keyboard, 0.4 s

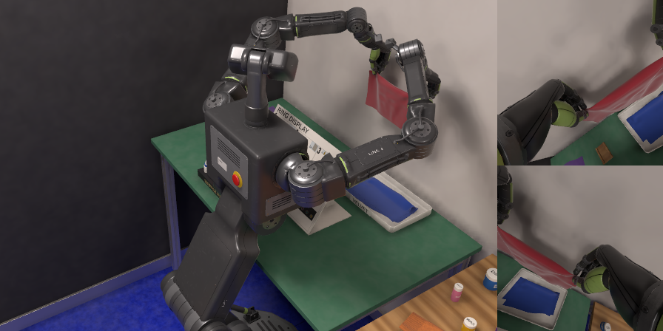R 545 903 1615, -5 99 9, 85 0 53, 0, tips 17 39 124, 22 53 124, 4 50 121, -12 55 122, -27 57 109. L 450 902 1795, -1 100 2, -90 0 -44, 0, tips 18 -39 125, 21 -53 124, 4 -50 122, -13 -55 122, -28 -57 109. Base. Camera 1347, 0 59 81, 100 -1 0

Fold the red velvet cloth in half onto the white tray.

R> a6 f27 s16 k1 q1 j2 L> a8 f26 s17 k1 q1 j2
